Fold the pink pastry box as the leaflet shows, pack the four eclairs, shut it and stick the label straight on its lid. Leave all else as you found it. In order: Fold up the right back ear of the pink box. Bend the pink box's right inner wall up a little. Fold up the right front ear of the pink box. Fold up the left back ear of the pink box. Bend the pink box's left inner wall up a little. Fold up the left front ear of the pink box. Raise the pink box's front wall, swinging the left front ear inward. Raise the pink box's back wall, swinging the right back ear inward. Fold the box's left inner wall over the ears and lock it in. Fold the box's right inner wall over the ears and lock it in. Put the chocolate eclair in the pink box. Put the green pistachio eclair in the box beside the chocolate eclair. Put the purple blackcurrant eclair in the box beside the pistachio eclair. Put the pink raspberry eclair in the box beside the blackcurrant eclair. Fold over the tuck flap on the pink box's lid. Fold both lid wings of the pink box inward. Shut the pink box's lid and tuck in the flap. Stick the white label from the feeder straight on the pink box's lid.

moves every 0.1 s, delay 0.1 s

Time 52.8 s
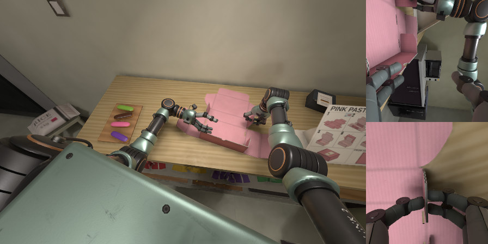C556 R596662362502599515594504465000t500489630i512507631m488506631e571593278 L533640341591510461509401493080t500549646i512451647m488454647e450625291

R496501496510500496500t500510492i500493494m500492494 Li500491498
R495500494513500495500t500512491i500491493m500490493
R495499494515500495500m500491495 L496520495i500492498m500460487
R494500492517499495500t500512493i500490495m500490495
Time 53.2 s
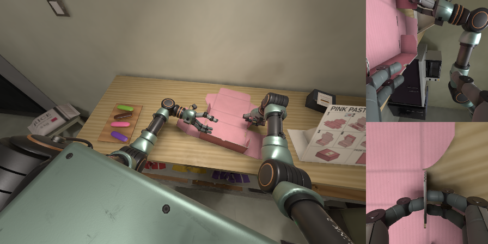C556 R595662360507595530594504466000t500490628i512506630m488505629e564609266 L533640341591511461509401493079t500549646i512451647m488454647e450625291

R493501491518498497500
R493503490518497500500i500490494
R493505490518496501500t500512492 Lm500460487
R492508487518495500500 Li500492499
